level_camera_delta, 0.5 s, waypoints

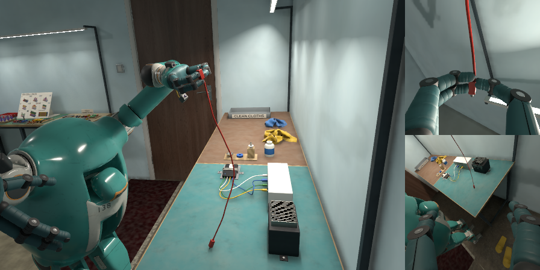R -296 263 427, 55 61 57, 46 35 -82, 126, tips 0 -75 146, 12 74 147, -12 74 147. L -3 73 690, 69 -1 -73, 68 -36 64, 3, tips 0 12 129, 12 -5 129, -12 -11 130. Base. Camera 631, -2 31 95, 100 7 0

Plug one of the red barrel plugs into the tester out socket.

R500500500500500500500 L501501501500500500498t500483488i500512492m500517491 B500500500
